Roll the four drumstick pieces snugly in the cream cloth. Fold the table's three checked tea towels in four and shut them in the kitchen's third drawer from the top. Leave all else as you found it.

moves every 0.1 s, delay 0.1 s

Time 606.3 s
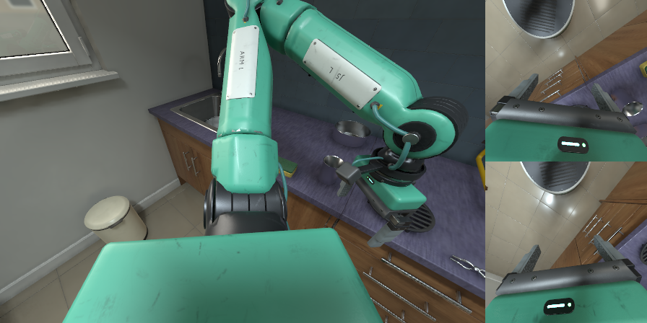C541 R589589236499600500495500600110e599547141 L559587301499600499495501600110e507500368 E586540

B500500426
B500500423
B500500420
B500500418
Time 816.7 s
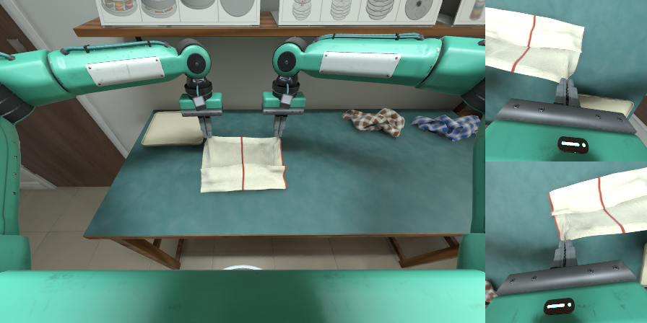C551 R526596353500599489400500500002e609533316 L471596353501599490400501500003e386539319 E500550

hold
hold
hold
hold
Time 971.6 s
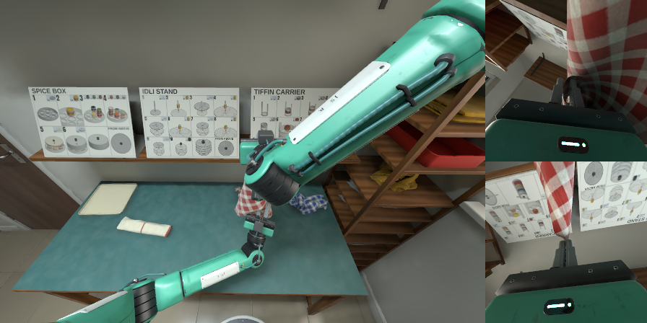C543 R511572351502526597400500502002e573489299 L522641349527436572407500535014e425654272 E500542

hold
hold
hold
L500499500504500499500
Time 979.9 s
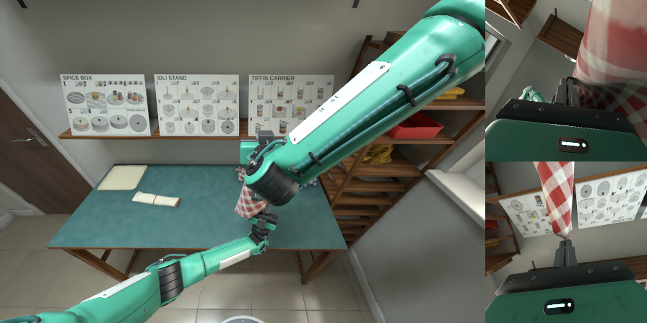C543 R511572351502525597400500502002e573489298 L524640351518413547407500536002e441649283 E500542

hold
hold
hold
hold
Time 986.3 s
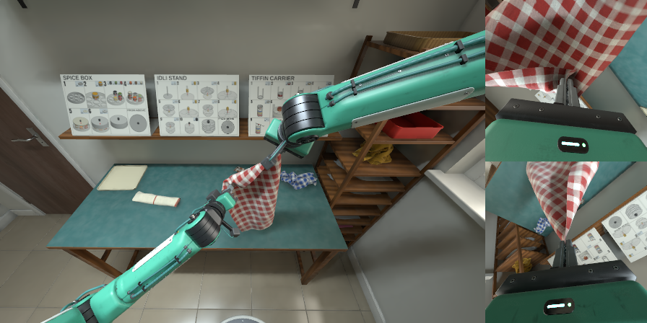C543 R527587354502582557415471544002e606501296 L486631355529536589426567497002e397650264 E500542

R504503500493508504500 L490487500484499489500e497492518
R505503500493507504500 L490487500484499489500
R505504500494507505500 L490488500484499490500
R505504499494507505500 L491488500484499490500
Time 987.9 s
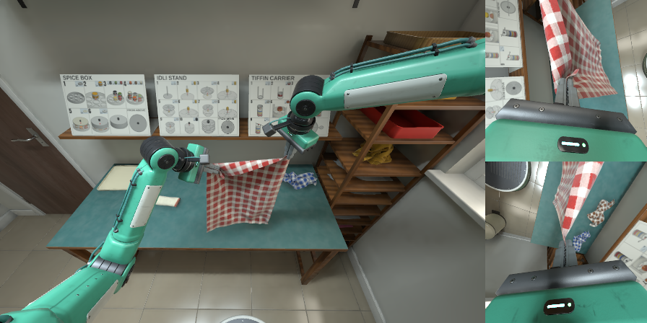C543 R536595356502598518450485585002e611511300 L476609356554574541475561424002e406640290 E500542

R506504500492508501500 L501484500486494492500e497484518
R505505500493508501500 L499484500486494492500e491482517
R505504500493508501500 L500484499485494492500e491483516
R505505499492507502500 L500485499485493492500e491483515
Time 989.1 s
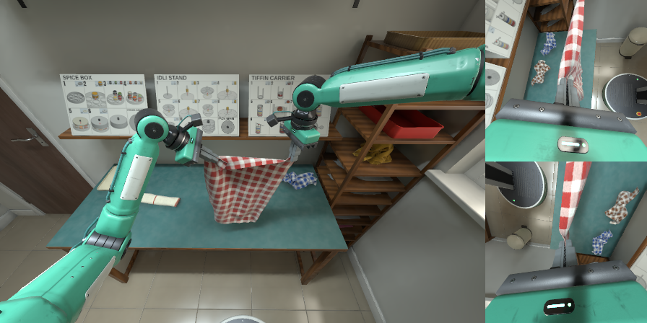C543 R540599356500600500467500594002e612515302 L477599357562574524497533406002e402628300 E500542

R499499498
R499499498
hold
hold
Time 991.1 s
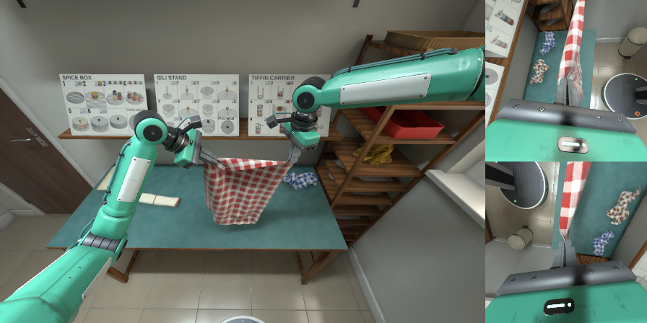C543 R539600351500600500468500595002e613514300 L476600352562575524498532405002e396628297 E500542

R498498468500502500500 L494506467497499499500
R499499469500503500500 L495506469497499499500
R499500470500503499500e503493492 L495507470497499499500
R499500470500502499500e502492492 L495507470
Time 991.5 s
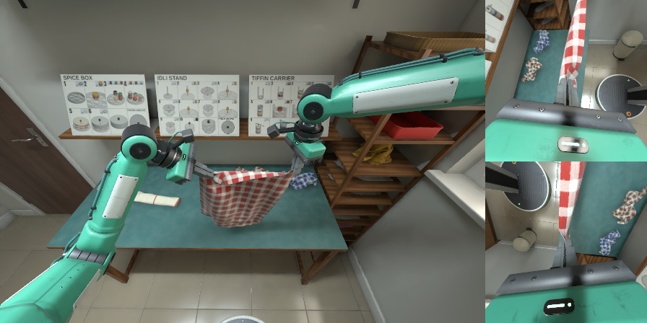C543 R539599339500600500472500596002e616512297 L474603340563574522499529404002e392632290 E500542

R498499470499502500500e503494493 L494506470498499499500
R498499469499503500500 L494506469497499499500
R498499471 L495506471
R499499481500501500500 L496504482498500500500
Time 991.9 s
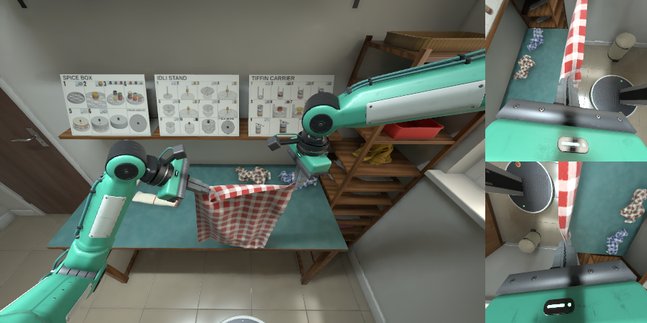C543 R538599327500600500475500597002e618509293 L471606328564574521501526403002e388636282 E500542

L498501493
hold
hold
hold
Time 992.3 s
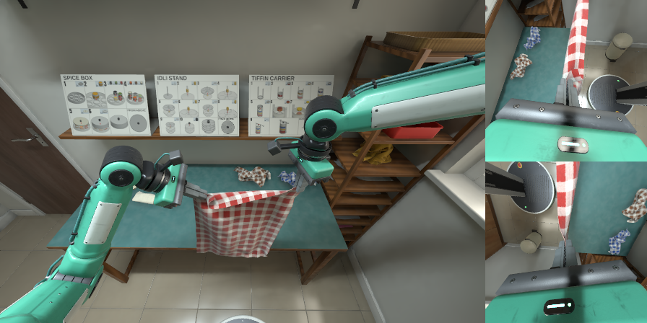C543 R538599325500600500475500597002e618509293 L471607326564574519501525403002e387637281 E500542

hold
R501502497e499503500 L500502497e501504501
R501508498e499509501 L500508498e501509501
R500515499e499516501 L500515499e500516501
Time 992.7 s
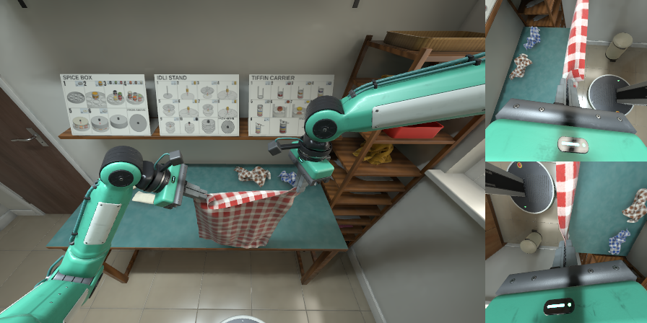C543 R538599325500600500475500597002e618509293 L471607326564574520501525403002e388637281 E500542

R500521500e499521502 L500520500e500520500
R500525499e499524503 L500525500e499523497
R500524499e499523503 L500524499e499522497
R501521498e499522502 L499522498e499521499
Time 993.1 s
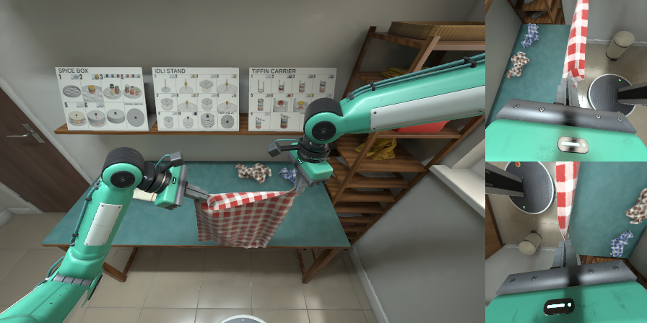C543 R538601325500600500475500597002e618509293 L471608326564574519501525403002e387637279 E500542

R501520498e500522501 L499520498e500521501
R501520498e500522501 L499520499e501521501
R500520499e499522502 L500520499e500521501
R500521499e499522502 L500520499e500521501
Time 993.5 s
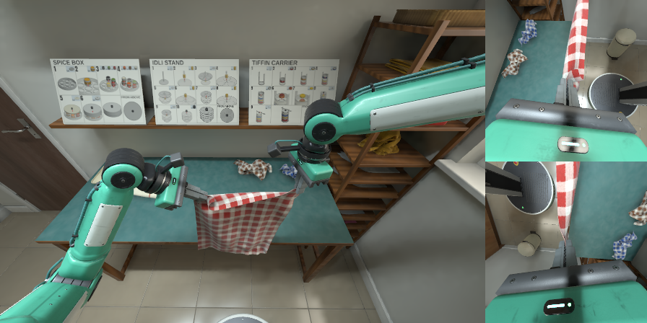C543 R538601325500600500475500597002e618510294 L471608326564574519501525403002e387637279 E500542

R500521499e499522501 L500521499e500521501
R500520498e499522501 L499520499e500521501
R500519498e500522501 L499520498e500521501
R501520499e500522501 L500520498e500521501
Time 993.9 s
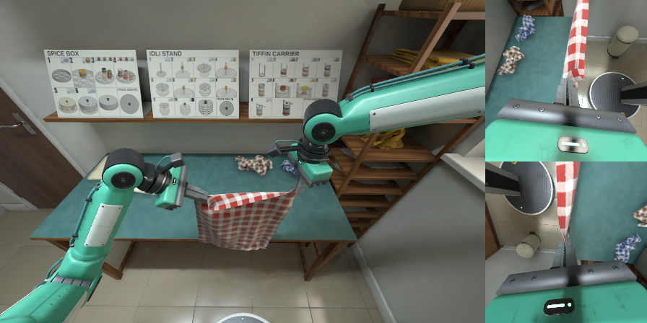C543 R538601325500600500475500597002e618509294 L471608326564574519501525403002e387637279 E500542

R501520499e499522501 L500520499e500521501
R500520499e499521501 L500519499e500520502
R500520499e499521501 L499519499e500521501
R500517499e500521500 L499518499e501520503
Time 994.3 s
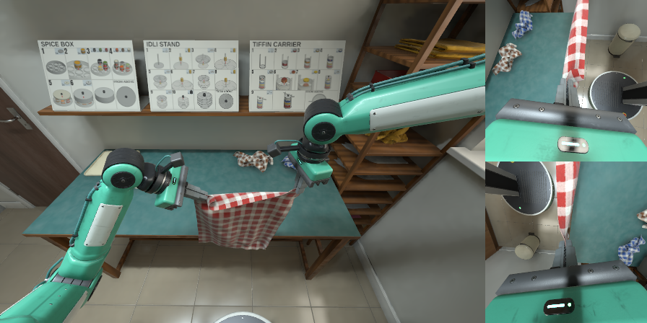C543 R538601325500600500475500597002e618509294 L471608326564574520501525403002e387637280 E500542

R500512498e501519498 L500513499e501517506
R501506498e500511499 L500506499e501509506
hold
hold
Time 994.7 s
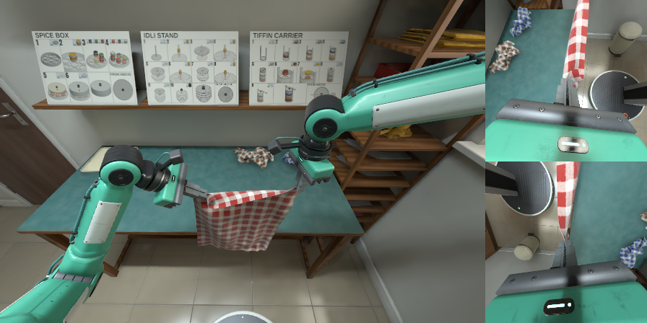C543 R538599325500600500475500597002e618509293 L471606326564574520501525403002e387636281 E500542

R500500499
hold
hold
hold
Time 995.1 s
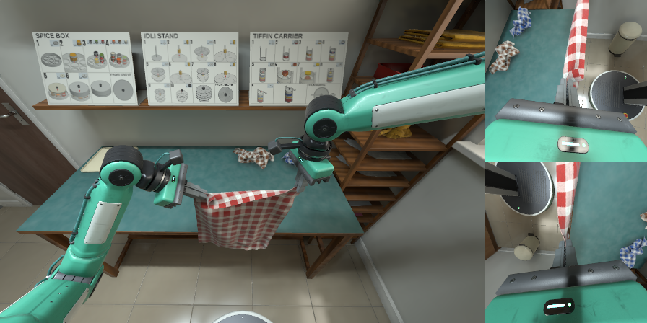C543 R538599325500600500475500597002e618509293 L471607326564574519501525403002e388636281 E500542

R500503511499500500500 L500503510499500500500
R500506524498500500500 L500506522498500500500
R501508532497500500500 L500508529497500500500
R501508532497501500500 L499508529497499501500
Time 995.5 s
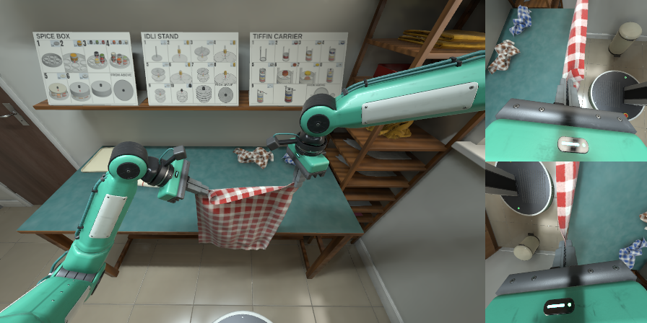C543 R538601334500600497475503597002e616512297 L471609334564575517500522402002e389636284 E500542

R501508530498501499500 L499507527498499501500
R501507528498500499500e487509516 L499507526498499500500
R501507529498500500500e487509515 L499507527498500500500
R501507530498500500500 L499508528498500500500
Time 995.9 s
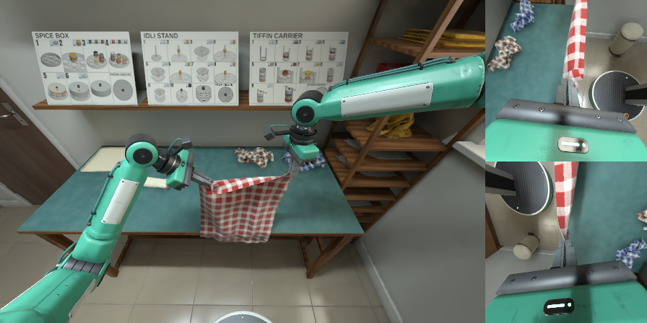C543 R538605347500600493476507597002e612516304 L471612346564576514501518402002e391634288 E500542

R501510532497500500500 L500510530498500500500
R500513534497500500500 L500512531497499500500
R500515534498500500500 L499513532497499501500
R500514534498500500500e481517519 L499513532497499501500
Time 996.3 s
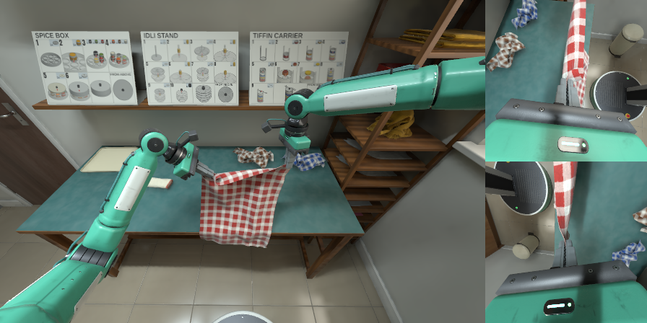C543 R538610361500599488476511596002e606523311 L471618359564576511501513401002e395632293 E500542

R501514534498500500500e479518519 L499513531498500500500
R501514534498500500500e478520519 L499513531498500500500
R500514534497500500500e476523519 L499513532498500500500
R501514534497500499500e474524519 L500513532497499500500
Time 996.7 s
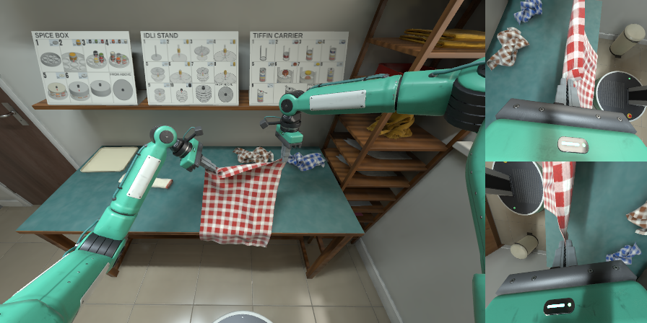C543 R538617376499599484476516596002e598530318 L472623373564577508500509400002e399629298 E500542

R501517530498500499500e475524517 L499515528497499500500
R500520526498500500500 L499518524498500501500
R500521524498500500500 L499519522498500501500
R501521524498500500500 L499519522497499501500
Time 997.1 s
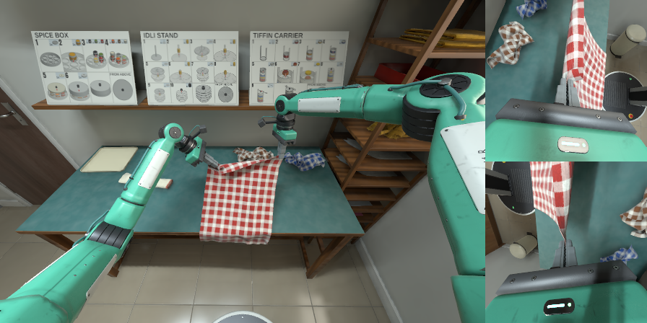C543 R539625388499598479476520595002e588541325 L472631384564577504500505400002e404626303 E500542

R501521524498500499500 L500519523497499500500
R501521524498500499500 L500519523498500500500
R500520524498500500500 L499519522498500500500
R501519522498500500500 L499517520498499501500
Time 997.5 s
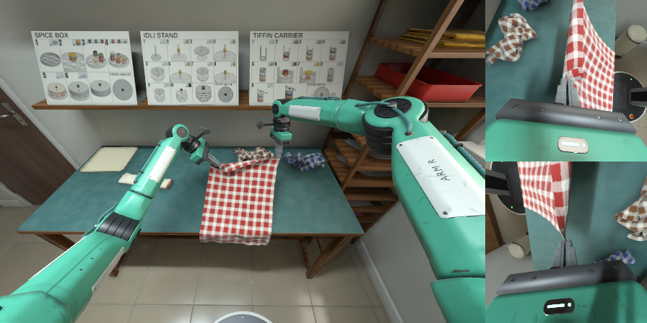C543 R539635399499597475476524594002e576554329 L472640394564577501501501400002e409623308 E500542

R501512513 L499511512
hold
L499498498500500500500
hold
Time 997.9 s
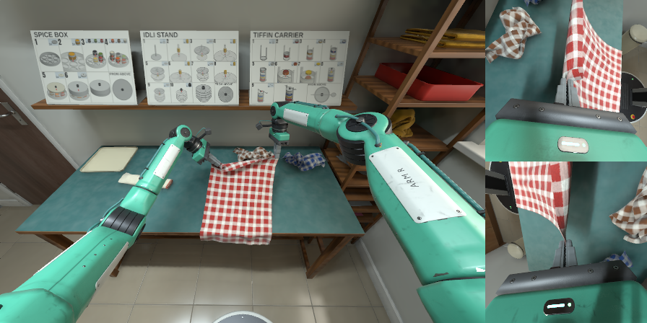C543 R539638402500597475476525594002e570560330 L472643397564577501501500400002e411622309 E500542

L500499499
hold
hold
hold
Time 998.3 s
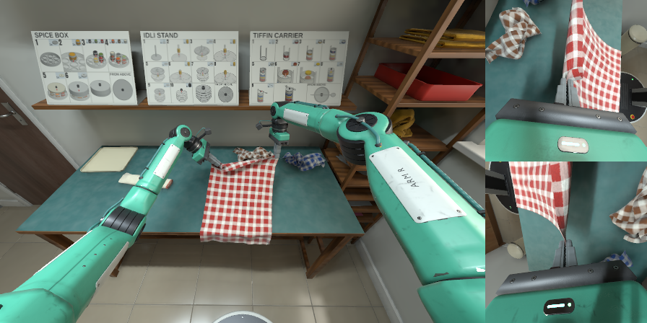C543 R539638403500597475476525594002e570560330 L472643397564577500501499400002e411621310 E500542

hold
hold
hold
hold
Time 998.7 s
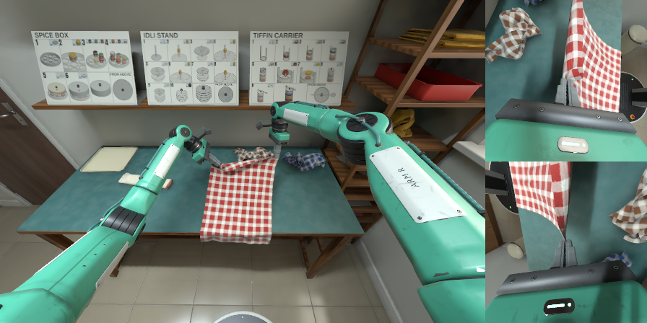C543 R539638403500597475476525594002e570560330 L472643397564577500501499400002e411621310 E500542

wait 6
R501501499 L500500500501500501500
R501510508507500500500 L500508508507500501500
R500520516514500500500 L500517516514500500500
R501525521517500499500 L499523520518500500500
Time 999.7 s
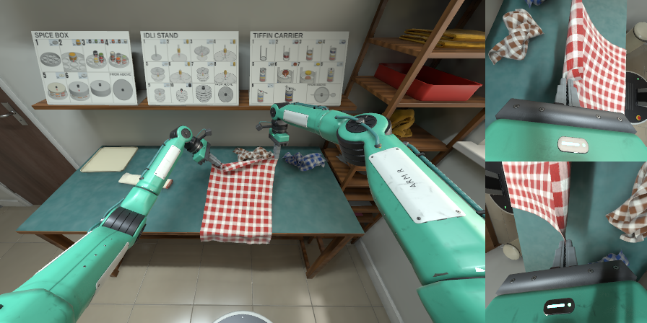C543 R539642406499599484476516596002e571561330 L472647401564577508501509400002e411623309 E500542

R501526522518500499500 L499524520518500501500
R501527518517500500500 L499524517516499502500
R502527514515500500500 L500525513514499503500
R502528512514500500500 L500525511513499503500
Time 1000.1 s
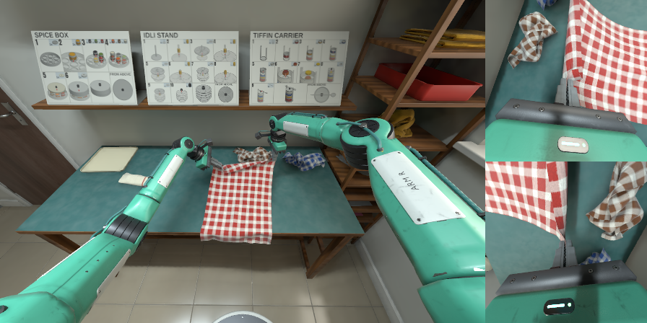C543 R539655415500600509476492597002e574565330 L472658409562574527501533406002e413627305 E500542

R501529512514500500500 L500526511512499503500
R501529512514500500500e501524499 L500526511512499504500
R501527511512500500500e499524497 L499524510511500504500
R501517506508500500500e497518499 L499515506508500502500
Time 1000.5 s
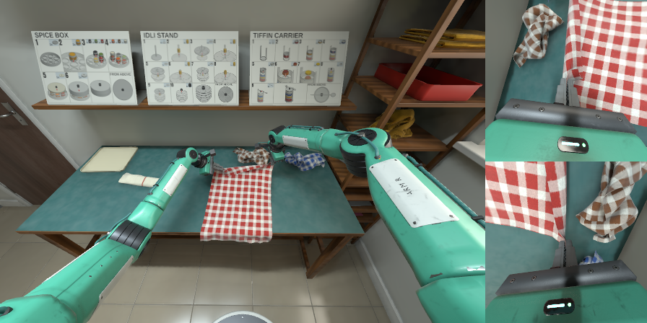C543 R539666420500597524476476594002e575572329 L472668413559571537499546411002e415631303 E500542

hold
R500499499
hold
hold
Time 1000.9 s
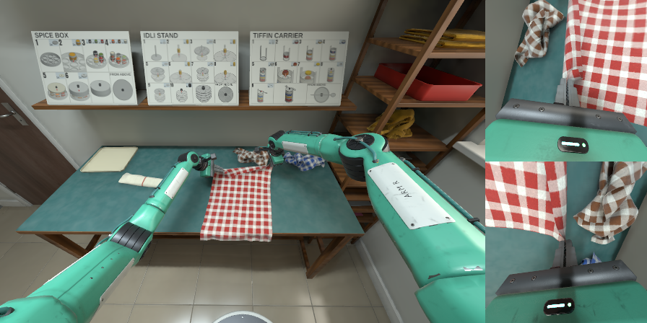C543 R539668421500596527476474593002e575573329 L472670414559570539499549413002e415632302 E500542

hold
L500499499
hold
hold
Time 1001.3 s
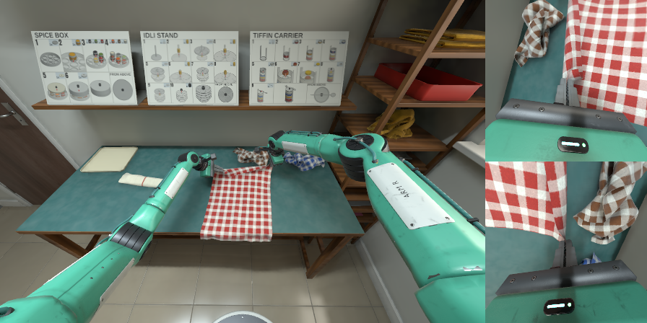C543 R539668421500596527476474593002e575573329 L472670414559570539499549413002e415632302 E500542

hold
hold
hold
hold
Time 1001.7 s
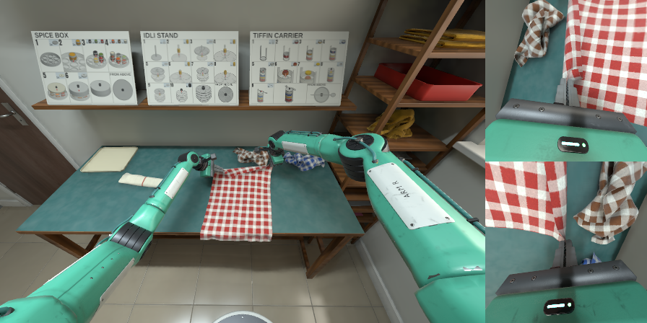C543 R539668421500596527476474593002e575573329 L472670414559570539499549413002e415632302 E500542

hold
hold
B504500500
B512500500
B517500499
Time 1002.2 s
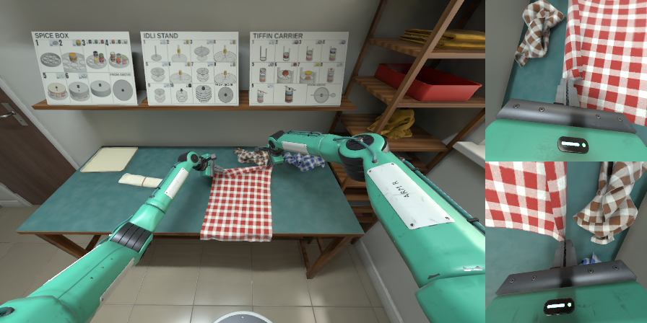C543 R539668421500596528476473593002e575573331 L472669415559570540499550413002e415632304 E500542

B515500499
hold
hold
hold
